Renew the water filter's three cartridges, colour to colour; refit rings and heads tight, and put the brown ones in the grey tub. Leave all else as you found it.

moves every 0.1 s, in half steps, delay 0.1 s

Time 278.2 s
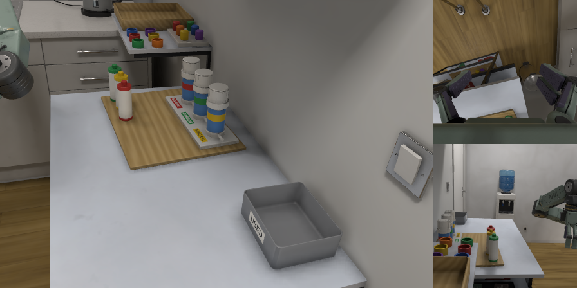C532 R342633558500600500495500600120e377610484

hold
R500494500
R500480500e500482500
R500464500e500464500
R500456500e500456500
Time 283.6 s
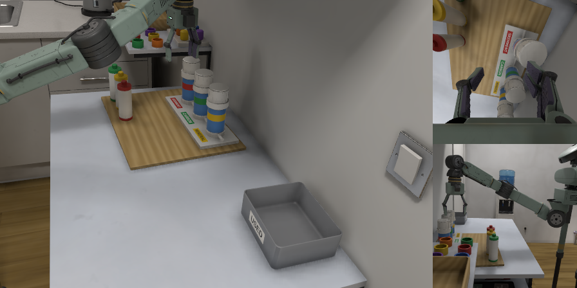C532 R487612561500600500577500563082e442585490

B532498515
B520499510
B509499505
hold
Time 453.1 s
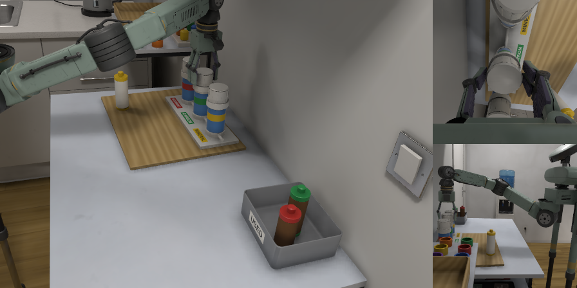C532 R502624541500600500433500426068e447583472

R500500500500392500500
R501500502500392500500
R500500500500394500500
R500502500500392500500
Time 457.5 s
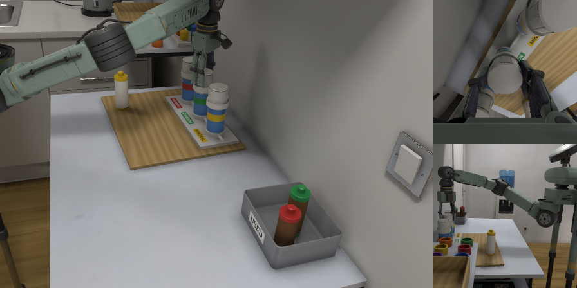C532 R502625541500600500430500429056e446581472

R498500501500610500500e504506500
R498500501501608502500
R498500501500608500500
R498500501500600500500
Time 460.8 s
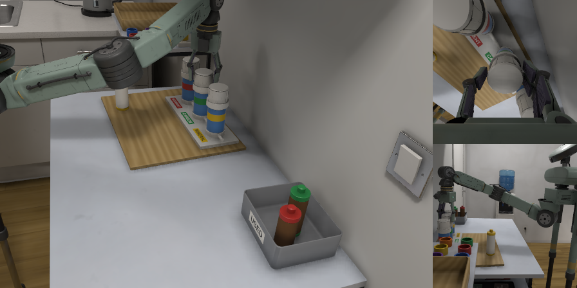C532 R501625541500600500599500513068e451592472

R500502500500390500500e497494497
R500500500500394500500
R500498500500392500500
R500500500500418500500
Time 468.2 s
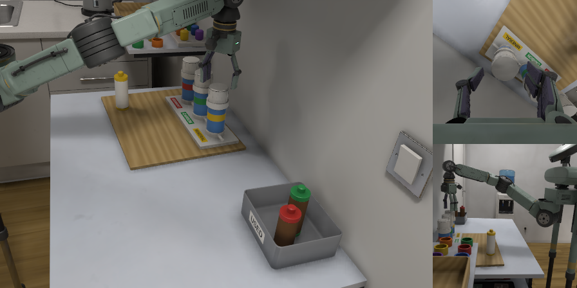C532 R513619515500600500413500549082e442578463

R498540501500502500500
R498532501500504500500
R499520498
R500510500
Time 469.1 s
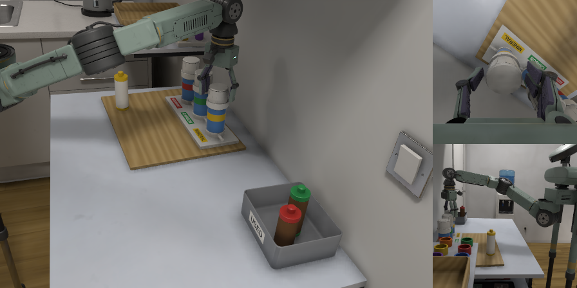C532 R513625515500600500414500550079e443580460

hold
hold
hold
hold
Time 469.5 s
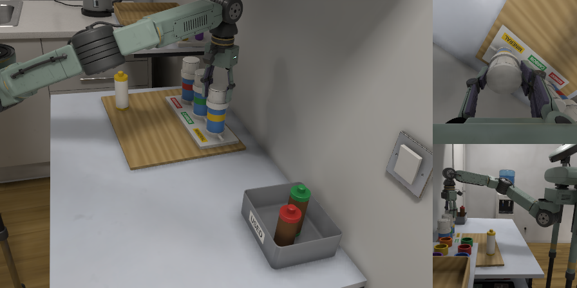C532 R513625515500600500414500550057e443580460

hold
R498500501
R498500501500476500500
R498500501500432500500
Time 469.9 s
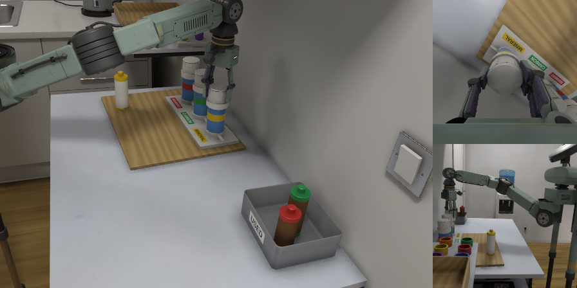C532 R513625515500600500408500539056e443580460

R498500501500400500500
R498500501500390500500
R498500501500388500500e512524497
R498500501500392500500
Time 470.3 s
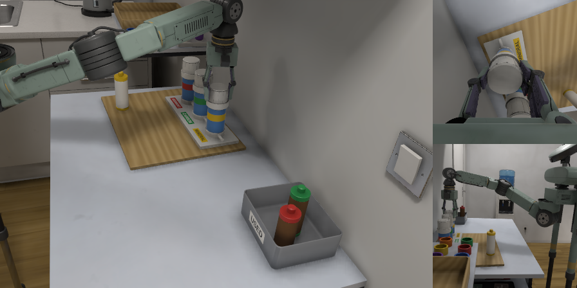C532 R513625515500600500405500470056e445584459

R498500501500392500500
R498500501500388500500
R498500501500392500500
R498500501500392500500
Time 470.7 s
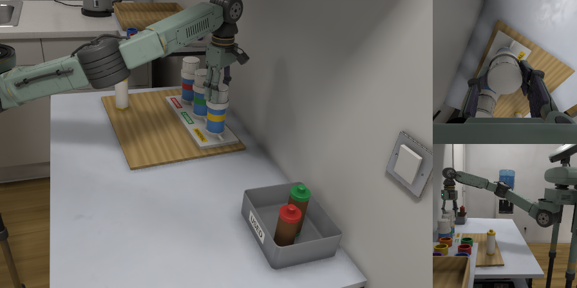C532 R513625515500600500456500410056e446587459

R498500501500390500500
R498500501500388500500
R498500501500390500500
R498500501500390500500
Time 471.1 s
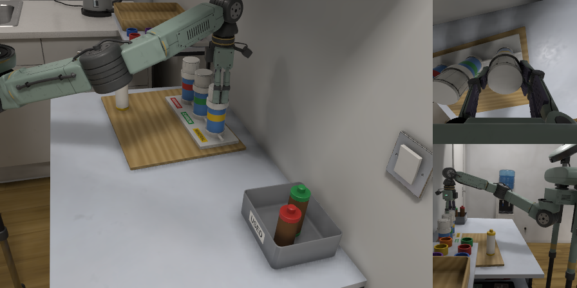C532 R513625515500600500535500406056e447590459

R498500501500390500500
R497500499500390500500
R497500499500390500500
R497500499500390500500
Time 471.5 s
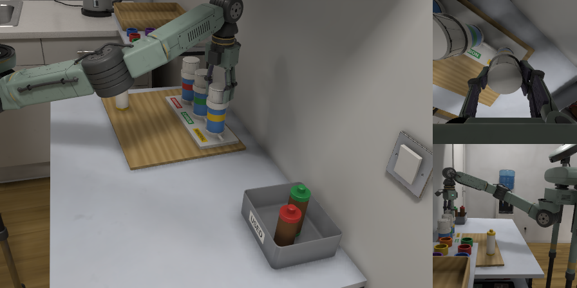C532 R513625515500600500592500461056e448592459

R498500501500390500500
R498500501500392500500
R498500501500390500500
R497500499500390500500e497490497
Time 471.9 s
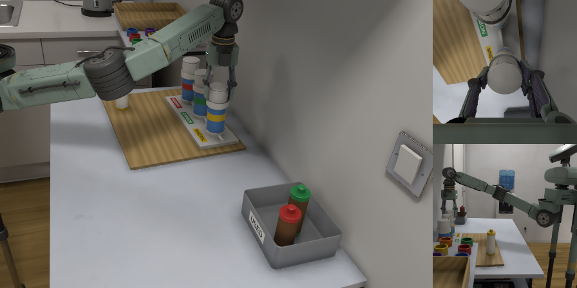C532 R513625515500600500592500540056e448594459

R497500499500388500500
R498500501500392500500
R498500501500390500500
R498500501500390500500
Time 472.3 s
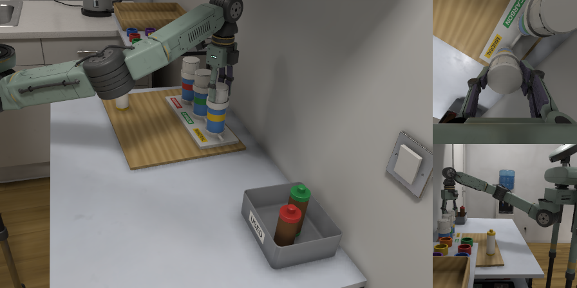C532 R513625515500600500534500594056e448593459

R498500501500390500500
R498500501500390500500
R498500501500414500500
R498500501500458500500
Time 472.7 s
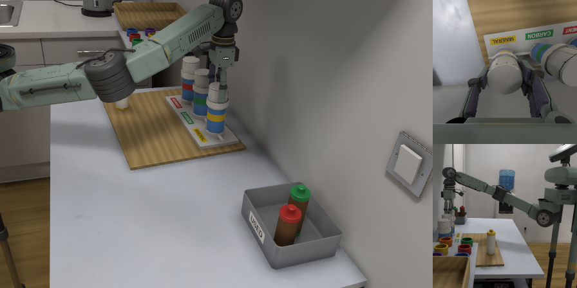C532 R513625515500600500460500592056e449595459

hold
hold
R498500501500500500512
hold
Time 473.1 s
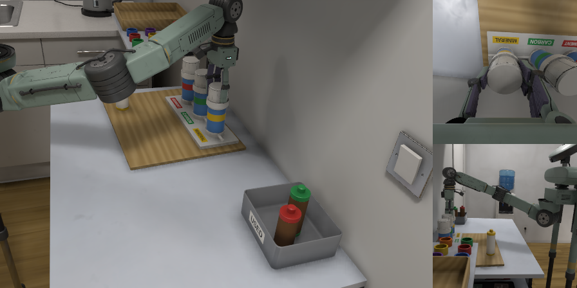C532 R513625515500600500455500590057e449595459

hold
hold
R502500499500508500500
R500500500500546500500
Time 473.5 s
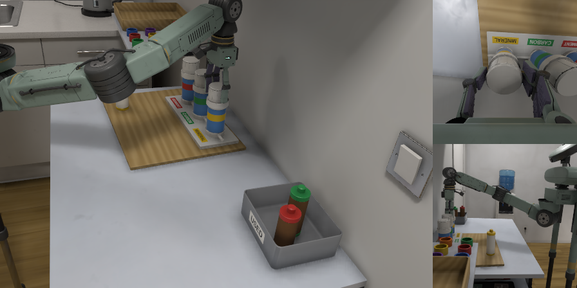C532 R513625515500600500457500590068e449595459

R500500500500586500500
R500500500500604500500
R502500499500608500500
R500500500500606500500
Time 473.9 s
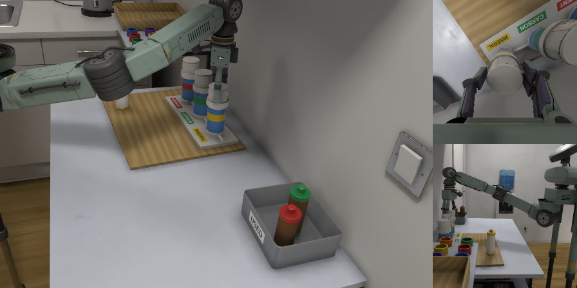C532 R513625515500600500527500596068e448593459

R500500500500608500500
R500500500500608500500
R500500500500606500500
R500500500502608499500
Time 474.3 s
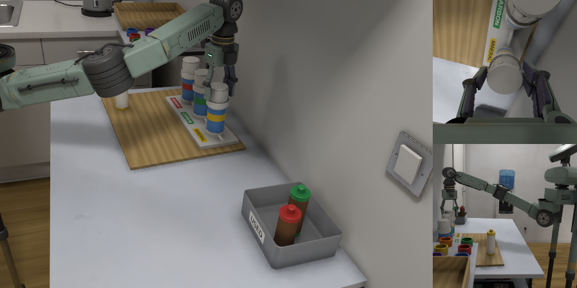C532 R513625515500600499589500546068e448591459

R500498500502606499500
R500498500500606500500
R500500500500608500500
R500502500500608500500
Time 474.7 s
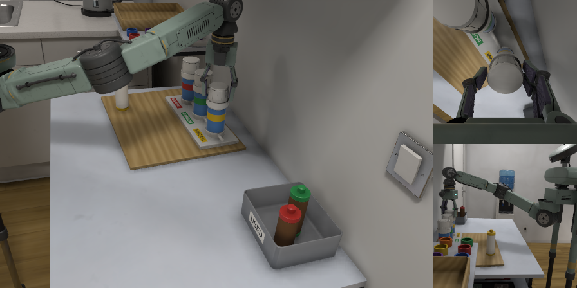C532 R513625515500600500595500468068e447589459

R500500500500606500500
R500500500500608500500
R500500500500608500500
R500500500500608500500
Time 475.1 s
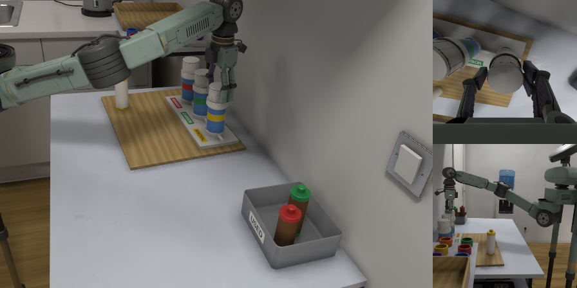C532 R513625515500600500542500409068e446586459

R500498500500604500500
R500500500500608500500
R500500500500608500500
R500500500500608500500
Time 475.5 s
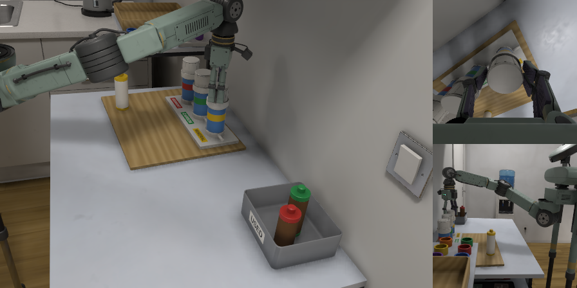C532 R513625515500600500455500411068e444583460

R500500500500600500500
R500500500499564498500
hold
R500500500500502500500
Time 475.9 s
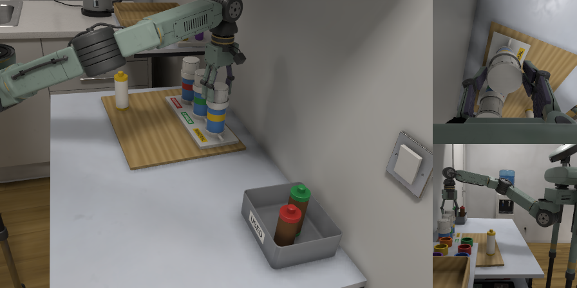C532 R513625515500600500425500434068e443581460

hold
R500500500500500500480
hold
hold
hold
